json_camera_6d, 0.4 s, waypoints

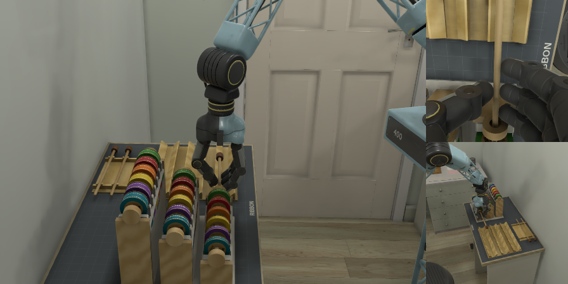R 16 87 1258, -1 89 45, 100 2 -3, 6, tips 0 -16 176, 30 13 179, 0 13 178, -30 13 178. Base. Camera 727, 0 -90 -44
{"arm": {"position": [0.016, 0.087, 1.258], "rotation": [0.034, -0.449, 0.893, 0.999, 0.024, -0.026], "gripper": 0.006, "thumb": [0.000, -0.016, 0.176], "index": [0.030, 0.013, 0.179], "middle": [0.000, 0.013, 0.178], "ring": [-0.030, 0.013, 0.178]}, "base": [0.000, 0.000, 0.000]}

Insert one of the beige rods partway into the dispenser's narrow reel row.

{"arm": {"position": [0.019, 0.053, 1.262], "rotation": [0.026, -0.456, 0.890, 1.000, 0.013, -0.023], "gripper": 0.017, "thumb": [0.000, -0.022, 0.176], "index": [0.030, 0.018, 0.179], "middle": [0.000, 0.018, 0.178], "ring": [-0.030, 0.018, 0.178]}, "base": [0.000, 0.000, 0.000]}
